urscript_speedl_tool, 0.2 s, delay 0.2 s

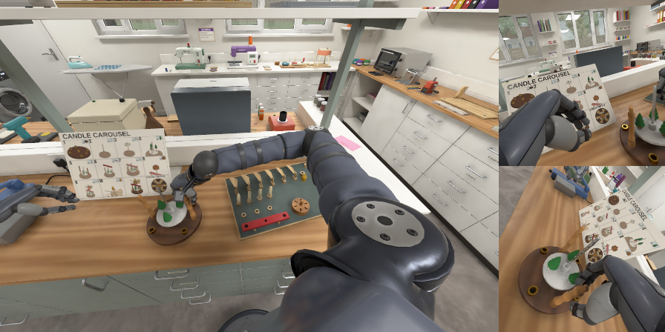R -219 494 356, -2 100 0, -93 -2 38, 28, tips 15 25 125, 23 68 126, 6 69 125, -10 40 63, -21 40 57. L -534 426 292, 53 78 34, 0 40 -92, 5, tips 15 -37 125, 21 -57 126, 4 -57 126, -12 -57 122, -28 -60 109. Base. Head -41 43. Camera 638, 0 68 73, 100 0 0

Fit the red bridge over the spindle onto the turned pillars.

speedl(in_tool([0.023, -0.008, -0.049, 0.00, 0.00, -0.09]), a=5) # right
rq_move(123) # right
set_thumb([-0.001, -0.069, 0.000]) # right
set_index([0.000, 0.070, 0.000]) # right
set_middle([0.000, 0.065, 0.000]) # right
set_ring([0.000, 0.000, 0.000]) # right
set_little([0.000, 0.000, 0.000]) # right
speedl(in_tool([0.000, 0.000, 0.000, 0.00, 0.00, 0.00]), a=5) # left
rq_move(241) # left
set_thumb([0.000, 0.000, 0.000]) # left
set_index([0.000, 0.000, 0.000]) # left
set_middle([0.000, 0.000, 0.000]) # left
set_ring([0.000, 0.000, 0.000]) # left
set_little([0.000, 0.000, 0.000]) # left
set_base([0.000, 0.000, 0.00])
set_head([0.00, 0.00])
